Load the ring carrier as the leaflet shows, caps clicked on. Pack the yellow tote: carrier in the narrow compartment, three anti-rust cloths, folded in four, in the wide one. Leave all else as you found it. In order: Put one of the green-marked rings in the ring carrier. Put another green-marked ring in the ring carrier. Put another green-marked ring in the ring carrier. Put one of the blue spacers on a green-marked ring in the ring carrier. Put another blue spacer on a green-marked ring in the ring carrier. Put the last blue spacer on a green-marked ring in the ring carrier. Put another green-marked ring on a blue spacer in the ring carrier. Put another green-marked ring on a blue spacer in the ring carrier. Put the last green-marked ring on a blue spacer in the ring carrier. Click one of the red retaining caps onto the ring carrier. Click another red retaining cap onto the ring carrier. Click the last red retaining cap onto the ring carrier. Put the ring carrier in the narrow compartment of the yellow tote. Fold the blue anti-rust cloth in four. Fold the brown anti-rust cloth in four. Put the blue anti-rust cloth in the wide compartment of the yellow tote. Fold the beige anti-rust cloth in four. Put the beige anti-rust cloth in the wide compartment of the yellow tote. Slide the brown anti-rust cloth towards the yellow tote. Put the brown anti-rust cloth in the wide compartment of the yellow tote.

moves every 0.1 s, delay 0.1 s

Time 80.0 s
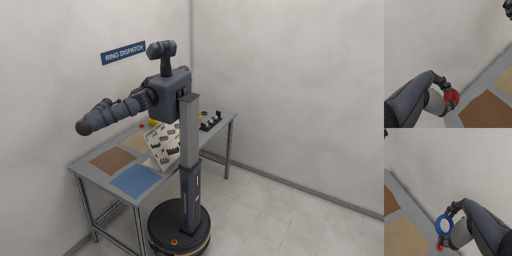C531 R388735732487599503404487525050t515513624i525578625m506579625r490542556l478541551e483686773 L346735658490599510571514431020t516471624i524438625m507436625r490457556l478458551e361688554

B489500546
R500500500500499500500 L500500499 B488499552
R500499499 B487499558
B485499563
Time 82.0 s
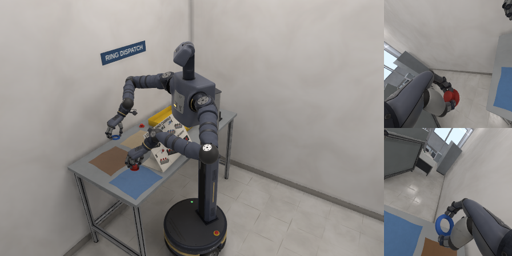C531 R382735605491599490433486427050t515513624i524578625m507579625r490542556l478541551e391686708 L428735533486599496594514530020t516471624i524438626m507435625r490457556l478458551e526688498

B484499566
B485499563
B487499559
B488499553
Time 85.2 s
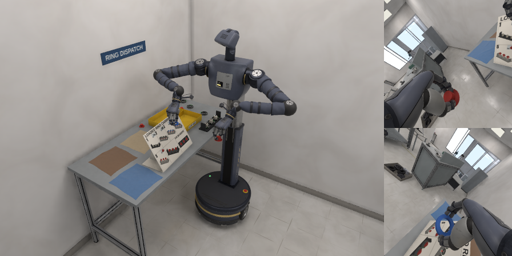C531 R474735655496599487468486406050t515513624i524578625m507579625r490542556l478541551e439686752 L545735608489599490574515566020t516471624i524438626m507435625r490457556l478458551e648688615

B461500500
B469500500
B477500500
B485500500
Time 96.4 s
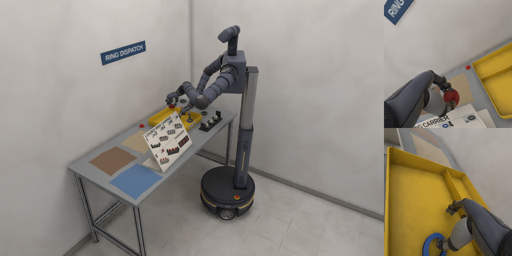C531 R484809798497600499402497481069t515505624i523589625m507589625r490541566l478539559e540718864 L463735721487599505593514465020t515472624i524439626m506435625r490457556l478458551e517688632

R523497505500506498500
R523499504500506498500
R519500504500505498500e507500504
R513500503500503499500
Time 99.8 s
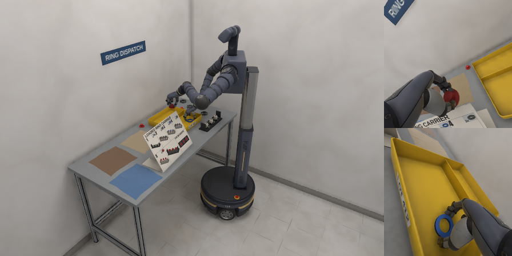C531 R496812800500600500400500491054t514509624i524579625m506578625r490541566l478539559e546720866 L463735721487599505593514465020t516472624i524439626m506436626r490457556l478458551e517688632

Ri500495500 Lt500488497i499505499
Rt501505500i499498500m500498500
Rt501515499i499495499m500493499r500500498l500500498
Rt502524498i499491499m500489498r500500497l501500497
Rt503526496i499489498m500489497r500500497
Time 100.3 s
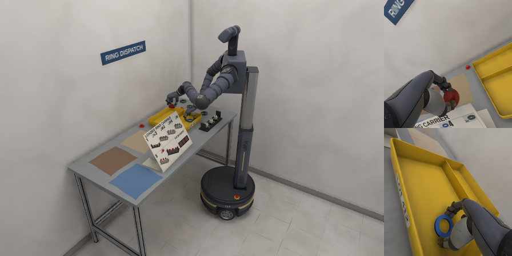C531 R495812800499600500400499491053t514509624i524578625m506577625r490541566l478539559e546720866 L463735721487599505593514465020t515472624i524438626m506435626r490457556l478458551e517688632

Rt503526496i499488498m500488497r500500497l501501498
Rr500500497l501500498
Rr500500497l500500498
hold
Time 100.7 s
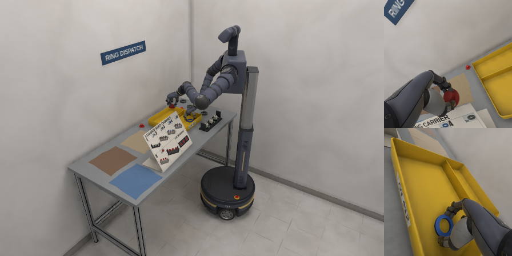C531 R496812800500600500400500491050t514511624i524576625m506576625r490540561l479540555e546720866 L463735721487599505593514465020t515472624i524438626m506435626r490457556l478458551e517688632

Rr500500497l500500498
hold
R501505501r500501497l500501498
R501504501
R501503501
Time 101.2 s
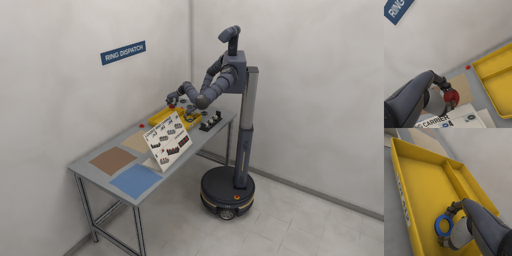C531 R496812800500600500400500491050t514511624i524576625m507576625r490541557l479540552e546720866 L463735721487599505593514465020t515472624i524438626m506435626r490457556l478458551e517688632

R502501501r499501499l500501499
R502499501
R501497501
R500496500m499488497r500502499
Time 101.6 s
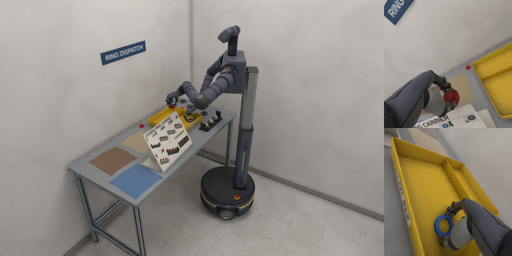C531 R496812801500600500400500491050t515511624i524576625m507576625r490542556l478541551e547720866 L463735721487599505593514465020t515472624i524438626m506435626r490457556l478458551e517688632

R499496500
hold
hold
hold
R501495500t501522497i499490499m500489498
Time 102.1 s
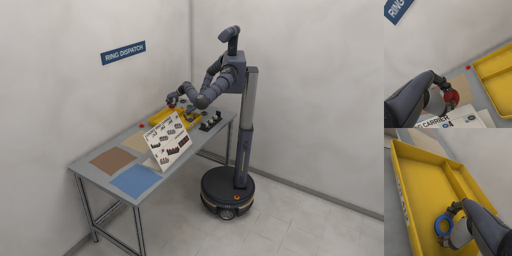C531 R496811801500600500400500491050t515511624i524576625m506576625r490543556l478542551e547719867 L463735721487599505593514465020t515472624i524438626m506435626r490457556l478458551e517688632

R501488500t500519498i499491499m500491498
R500480500t500518498i499492499
R501474499t500516498i499493499m500492498
R505470495e499488508
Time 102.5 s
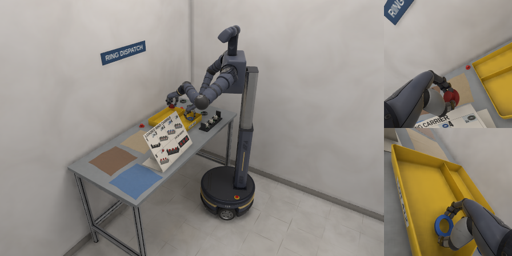C531 R496806801500600500400500491050t514511624i524576625m506576625r490543556l478542551e547717868 L463735721487599505593514465020t515472624i524438626m506435626r490457556l478458551e517688632

R512471489500501500500t501515498i499494499e499492505
R522482481t501515499m500493499e501504498
R530494474500501500500t501514499e503515490
R533500470500501500500e503521485
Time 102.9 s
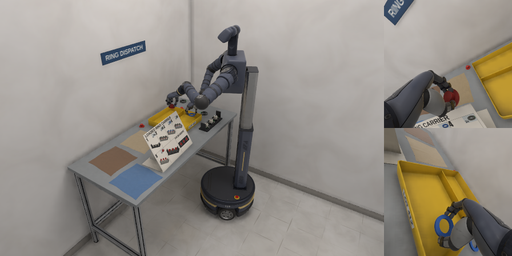C531 R501795796500600500400500492051t514511624i524576625m506576625r490543556l478542551e547715870 L463735721487599505593514465020t515472624i524438626m506435626r490457556l478458551e517688632

R533500470500501500500e504522482
R533500470500501500500e505523480
R534500470500502500500e505523478
R533501471
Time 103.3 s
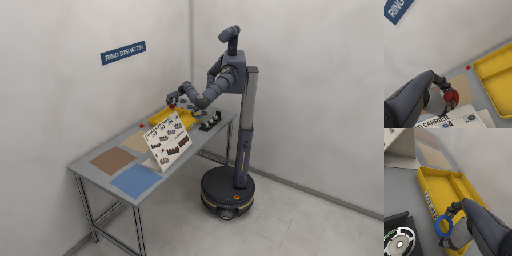C531 R515794784500600500400500494051t514511624i524576625m506576626r490543556l478542551e549724863 L463735721487599505593514465020t515472624i524438626m506435626r490457556l478458551e517688632

R531501472500501500500
R528502476500501500500
R522504481
R512508489
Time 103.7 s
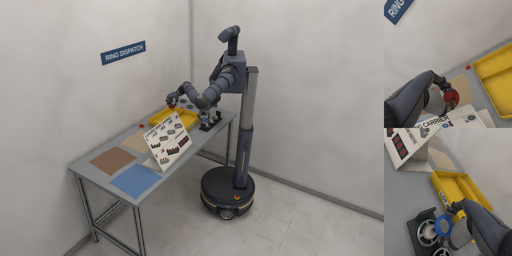C531 R529795772500600500400500496051t514511624i524576625m506576626r490543556l478542551e553734853 L463735721487599505593514465020t515472624i524438626m506435626r490457556l478458551e517688632

R504510496e499504495
R500507500
hold
Li499506498m500507497
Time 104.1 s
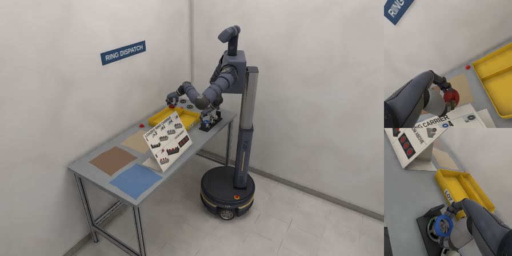C531 R532798769500600500400500496051t514511624i524576625m506576626r490543556l478542551e553736850 L463735721487599505593514465020t515472624i524438626m506435626r490457556l478458551e517688632

hold
hold
R500502500
R500505500
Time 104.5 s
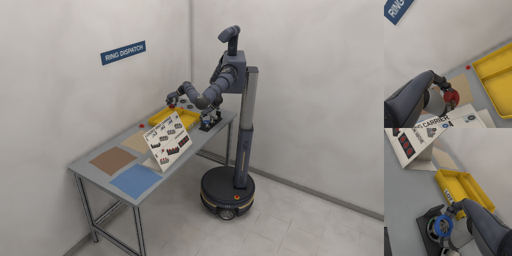C531 R532798769500600500400500496051t514511624i524576625m506576626r490543556l478542551e553736850 L463735721487599505593514465020t515472624i524439626m506436625r490457556l478458551e517688632

R500506500
R500505500
R500505500
R501505500t500514499i499495500m500493498
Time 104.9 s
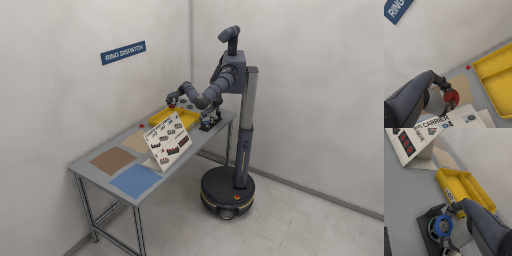C531 R532800769500600500400500496051t514511624i524576625m506576626r490543556l478542551e554737850 L463735721487599505593514465020t515472624i524439626m506436625r490457556l478458551e517688632

R500505500
R500506500
R500506500
R500505500
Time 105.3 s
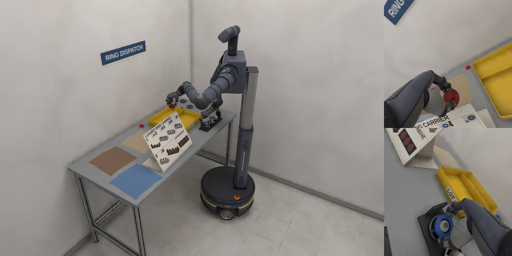C531 R532803769500600500400500496051t514511624i524577626m506577625r490543556l478542551e554737850 L463735721487599505593514465020t515472624i524439626m506436625r490457556l478458551e517688632

R500505500
R500505500
R501505500
R501505500
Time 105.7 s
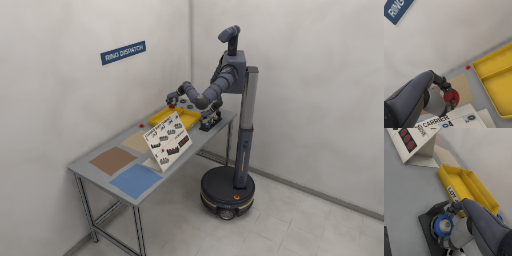C531 R532805769500600500400500496051t514511624i524577626m506577625r490543556l478542551e555738849 L463735721487599505593514465020t515472624i524439626m506436625r490457556l478458551e517688632

R500506500
R500505500
R500500500
hold
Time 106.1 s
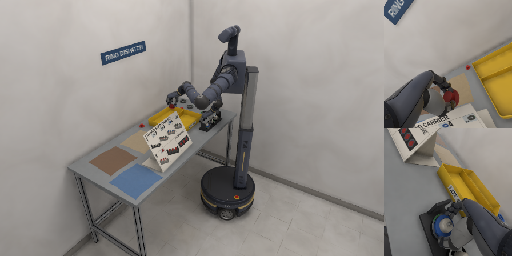C531 R532807769499600500400499496051t514510624i523576626m506576625r490543556l478542551e555738849 L463735721487599505593514465020t515472624i524439626m506436625r490457556l478458551e517688632

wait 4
Rt500513499i500495499
Rt500506500i500497500m500497500
Rt500499500i500501500m500501500
Rt500499500i500502500m500502500
R500500500t500498500i500503500m500503500
Rt500497500i500504500m500504500
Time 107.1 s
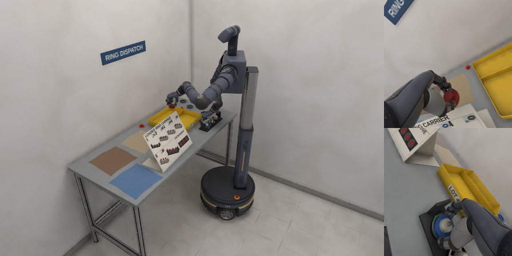C531 R532807769500600500400500496054t514509624i524578626m506578625r490543556l478542551e555738849 L463735721487599505593514465020t515472624i524439626m506436625r490457556l478458551e517688632

Rt501496500i500507500m500508500r500498502l500499501
Rt501499500m500506500r500499504l500499503
Rt501502500r500498507l500499503
Rl501499505
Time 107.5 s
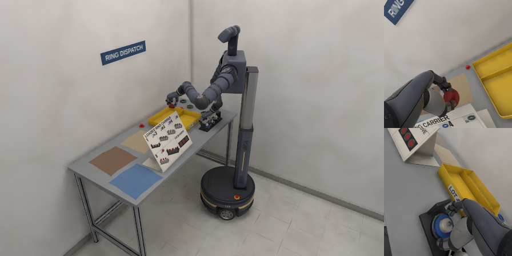C531 R532807769500600500400500496064t514506624i524585626m506585625r490542559l478541553e555738849 L463735721487599505593514465020t515472624i524439626m506436625r490457556l478458551e517688632

Rr500500504
Rr500500502l500500503
Rr500500502l500500502
Rt500499500i500501500m500501500l500500502
R500495500t500498500i500502500m500502500
